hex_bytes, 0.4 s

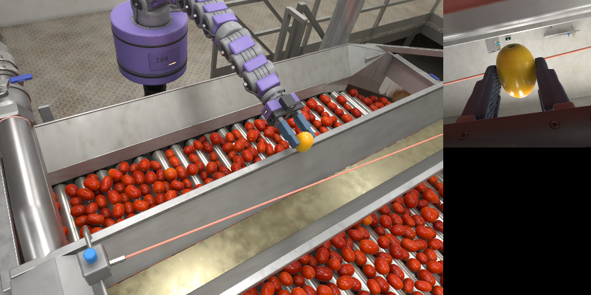R 264 604 580, 50 26 -83, 86 0 51, 43. Base. Camera 1109, 7 75 66, 100 -9 0

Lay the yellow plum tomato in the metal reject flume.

90F7FA93F80080080090E7FF802805
